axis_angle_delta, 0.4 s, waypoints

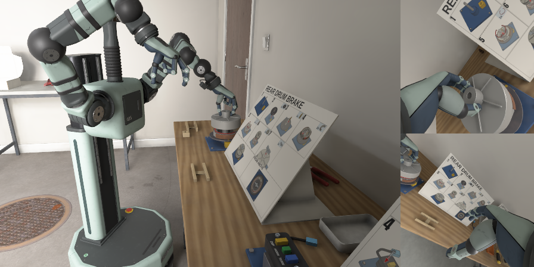R 443 -302 308, -2 0 -100, 98 18 -2, 75, tips 13 -5 104, 20 83 105, 5 83 105, -9 34 56. L 527 54 133, 1 0 -100, -95 -33 -1, 29, tips 13 -16 105, 20 -58 106, 4 -56 105, -8 -36 47. Base. Camera 764 -993 421, -30 89 -33, 95 32 0

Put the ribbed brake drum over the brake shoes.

right position: 0.0 0.0 0.0; gripper: 7.5; thumb: 0.0 0.0 0.0; index: 0.0 0.0 0.0; ring: 0.0 0.0 -0.1
left position: 0.1 0.1 -3.0; rotation: -0.39 0.60 0.70 0.1; gripper: 1.4; thumb: 0.2 -2.4 -0.6; index: -0.2 1.4 -0.4; middle: 0.0 1.0 -0.4; ring: 0.0 0.0 0.0
base: 0.0 0.0 0.0
